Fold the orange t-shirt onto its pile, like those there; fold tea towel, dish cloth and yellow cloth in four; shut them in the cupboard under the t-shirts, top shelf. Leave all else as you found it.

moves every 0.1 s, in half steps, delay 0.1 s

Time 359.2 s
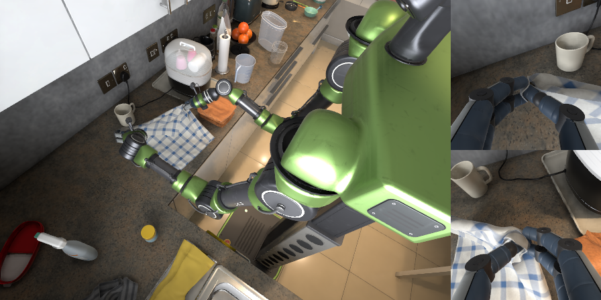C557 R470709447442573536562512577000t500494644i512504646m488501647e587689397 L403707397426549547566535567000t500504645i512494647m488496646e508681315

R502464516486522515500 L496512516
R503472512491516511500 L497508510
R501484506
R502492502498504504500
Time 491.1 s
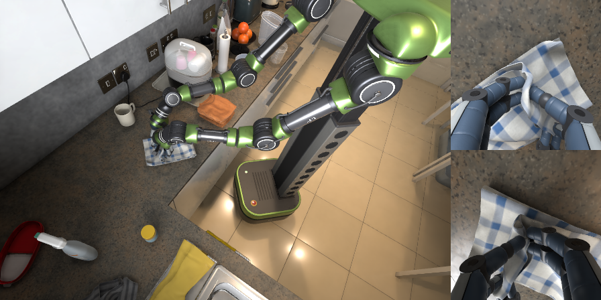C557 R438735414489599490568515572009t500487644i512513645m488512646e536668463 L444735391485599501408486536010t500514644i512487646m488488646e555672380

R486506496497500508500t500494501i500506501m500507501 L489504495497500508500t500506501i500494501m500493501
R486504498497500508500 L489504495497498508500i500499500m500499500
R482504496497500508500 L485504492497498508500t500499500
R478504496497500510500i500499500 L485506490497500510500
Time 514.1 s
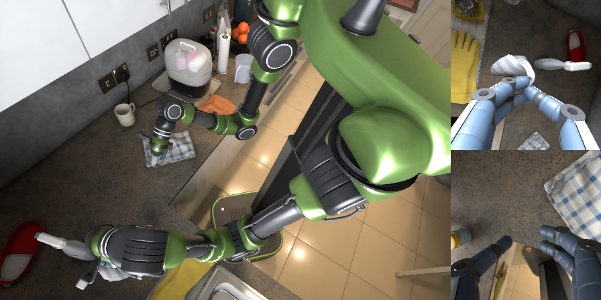C557 R450699361480598495521509597035t500474645i512525647m488525647e536690404 L438660269464593492414469540000t500505645i512496647m488496646e526680284

hold
hold
R502498502500496504500t500499500i500501500m500501500 L505492511500502502500
R502496504499494510500t500495500i500505500m500505500 L509486525
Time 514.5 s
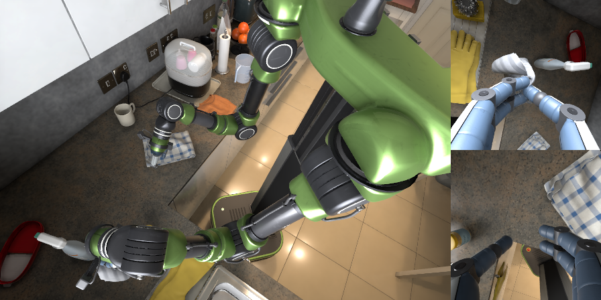C557 R450699361480598495521509597035t500474645i512525647m488525647e536690404 L438660269464593492414469540000t500505645i512496647m488496646e526680284

R501496506498488518500 L513476544498504504500
R501494510497484524500 L518468558497504506500
R501494510497480528500 L519466566499504506500
R501494512497480530500 L518466570499504506500
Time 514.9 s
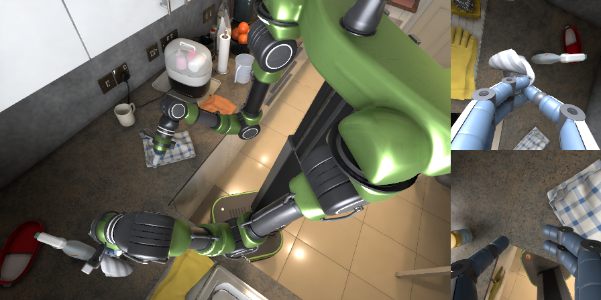C557 R450698362470595492512512599044t500469646i512530647m488530647e540690405 L440656276461592492415468542000t500505645i512496647m488496646e525680286

R499496510497480528500 L512470570500506504500
R497496510497482528500 L505474569500506504500
R497494508497482526500 L494482570502506502500
R497496508497482526500 L486488571
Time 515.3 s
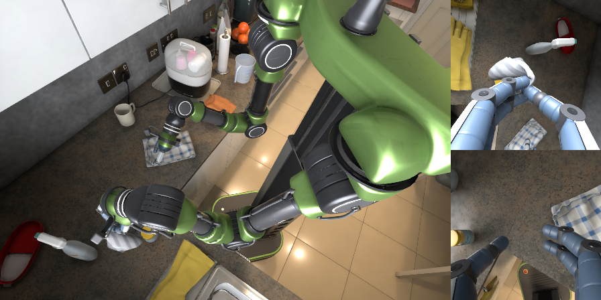C557 R449698364455588486498515599045t500469646i512530647m488530647e547690407 L441651289458591493418466545000t500505645i512496647m488496646e524680291

R497496508499482524500 L480492572504504500500
R495496508499484524500 L476496574504506502500
R495496506497484524500 L474498574
R495496506498484522500 L474500572502504502500
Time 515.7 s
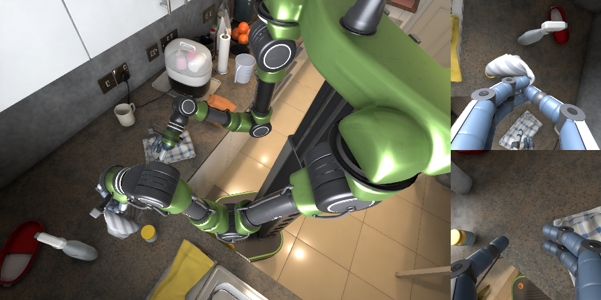C557 R447697365444580480485514598045t500469646i512530647m488530647e553690408 L437650302458591496419464547000t500505645i512496647m488496646e521679296

R495498506498484522500 L470500569502504500500
R495498508498484522500 L465502565504506500500
R495498508498484522500 L459506560
R495496506498486522500 L454510553504504500500
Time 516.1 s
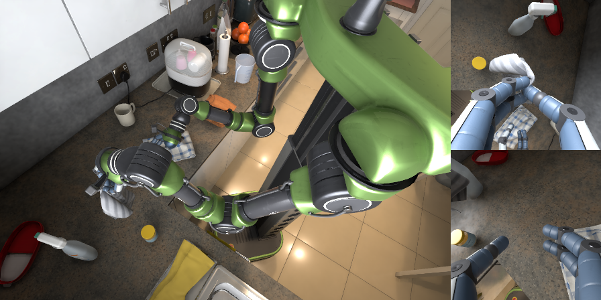C557 R446696366436572472473513595045t500469646i512530647m488530647e557689408 L431650314458591499420464548000t500505645i512496647m488496646e518677302

R495496506498488522500 L448512549504504500500
R495496506496490520500 L443514544504504500500
R495496506496490520500 L441516542504504500500
R494496503496490520500 L439518540504504502500
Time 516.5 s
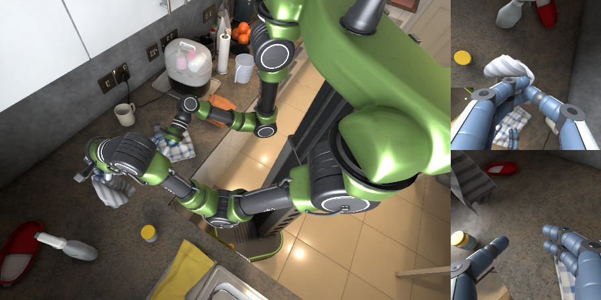C557 R444696367430563466464511593045t500469646i512530647m488530647e559689407 L421653323458591501421463549000t500505645i512496647m488496646e515674305

R494496503496490520500 L439516540504504502500
R494498503496490518500 L441516540504504500500
R498498504496492516500 L452512533504502500500
R498496502499494512500 L465510524504502500500
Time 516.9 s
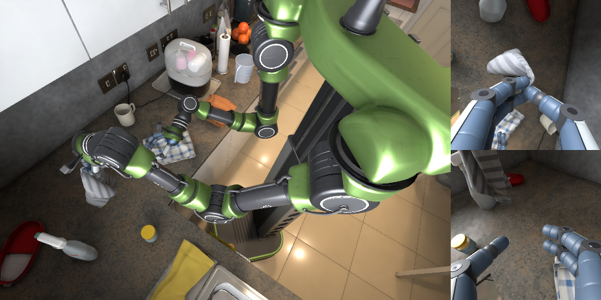C557 R443695367426553460458509590045t500469646i512530647m488530647e561689406 L410656330458591504422462550000t500504645i512496647m488496646e510671308

R500498502 L483504512
R502498500500498504500
hold
L504498498500500502500
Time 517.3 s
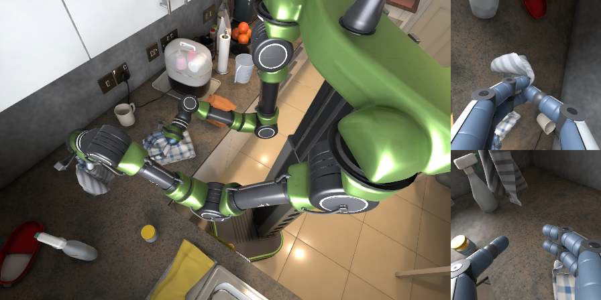C557 R442695368424550458455507589045t500469646i512530647m488530647e561689406 L406657333458591506423461550000t500504645i512496647m488496646e508669309

hold
hold
hold
hold
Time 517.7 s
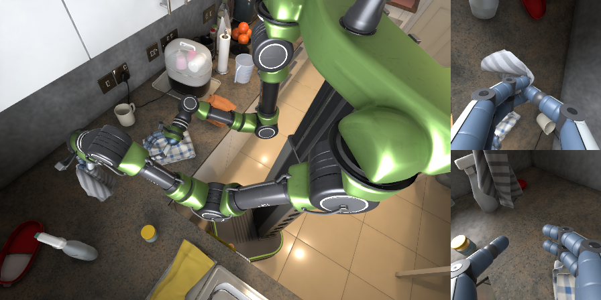C557 R442695368424550458455507589045t500469646i512530647m488530647e561689406 L406657333458590506423461550000t500504645i512496647m488496646e508669309

R502498498
hold
hold
hold
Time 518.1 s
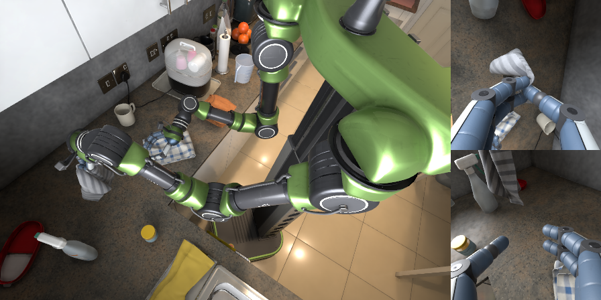C557 R442695368424550458455507589045t500469646i512530647m488530647e561689406 L406657333458590506423461550000t500504645i512496647m488496646e508669309

hold
hold
hold
hold
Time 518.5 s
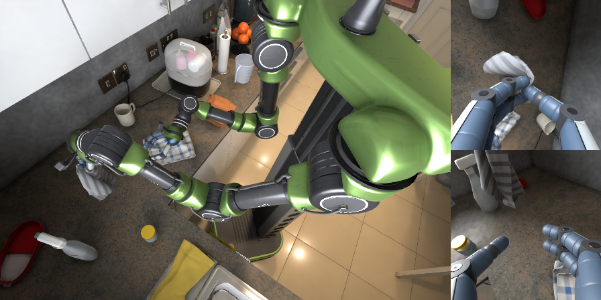C557 R442695368424550458455507589045t500469646i512530647m488530647e561689406 L406657333458590505423461550000t500504645i512496647m488496646e508669309

hold
hold
hold
hold
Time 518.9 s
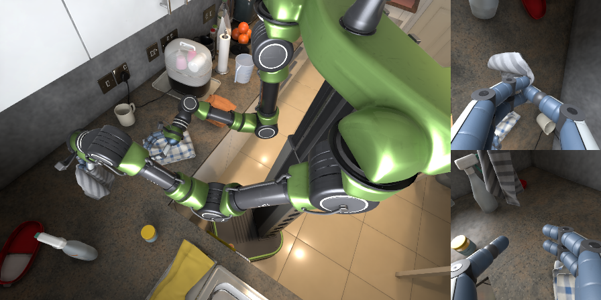C557 R442695368424550458455507589045t500469646i512530647m488530647e561689406 L406657333458590506423461550000t500504645i512496647m488496646e508669309

hold
hold
hold
hold
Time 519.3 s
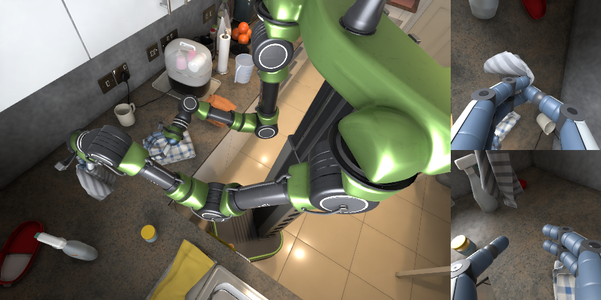C557 R442695368424550458455507589045t500469646i512530647m488530647e561689406 L406657333458590505423461550000t500504645i512496647m488496646e508669309

hold
hold
hold
hold
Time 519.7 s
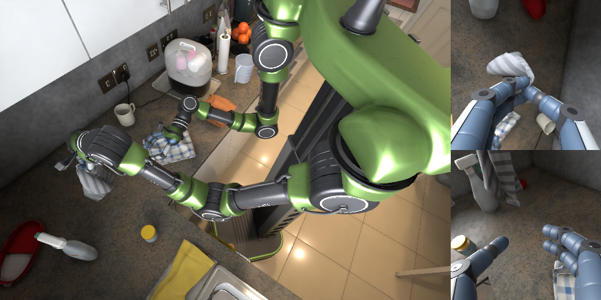C557 R442695368424550458455507589045t500469646i512530647m488530647e561689406 L406657333458590506423461550000t500504645i512496647m488496646e508669309

hold
hold
hold
hold
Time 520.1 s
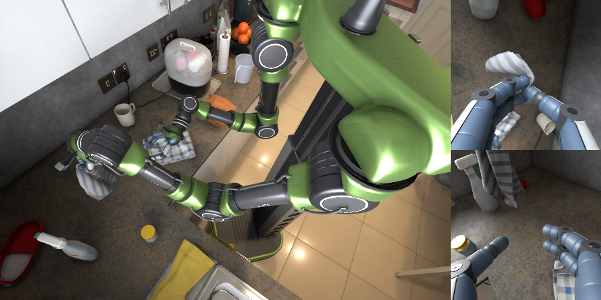C557 R442695368424550458455507589045t500469646i512530647m488530647e561689406 L406657333458590505423461550000t500504645i512496647m488496646e508669309

hold
hold
hold
hold
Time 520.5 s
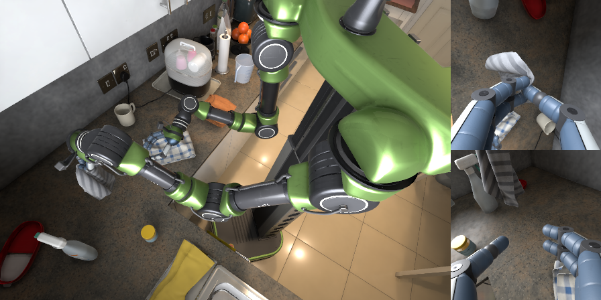C557 R442695368424550458455507589045t500469646i512530647m488530647e561689406 L406657333458590506423461550000t500504645i512496647m488496646e508669309

hold
hold
hold
hold
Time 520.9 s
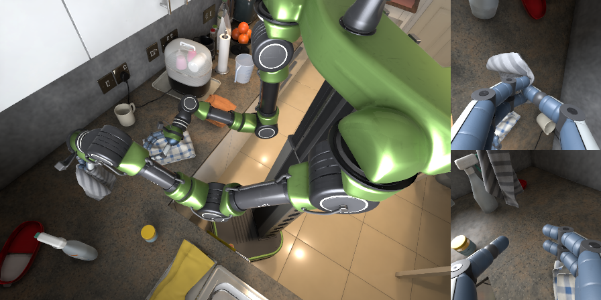C557 R442695368424550458455507589045t500469646i512530647m488530647e561689406 L406657333458590506423461550000t500504645i512496647m488496646e508669309

hold
hold
hold
hold
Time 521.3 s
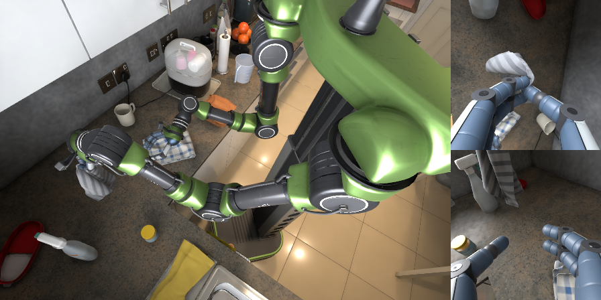C557 R442695368424550458455507589045t500469646i512530647m488530647e561689406 L406657333458590506423461550000t500504645i512496647m488496646e508669309

hold
hold
hold
hold
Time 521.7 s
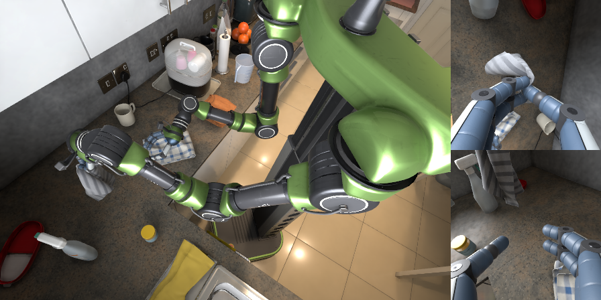C557 R442695368424550458455507589045t500469646i512530647m488530647e561689406 L406657333458590506423461550000t500504645i512496647m488496646e508669309

hold
R500504500497504494500t500501500i500499500m500499500
R496508502493508489500
R487516505490514481500
R483522506485516474500
R481526506483520468500
